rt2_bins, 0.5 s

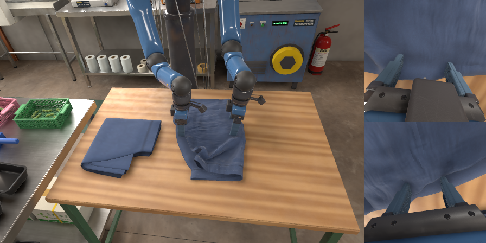R 556 -112 17, -5 -6 -100, 96 -29 -3, 62. L 602 102 27, -4 -14 -99, -96 28 0, 90. Base. Camera 1372 -186 786, -74 7 -67, 16 98 -8

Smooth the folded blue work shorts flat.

0 125 127 128 128 128 134 55 128 128 128 128 128 128 12 128 128 128
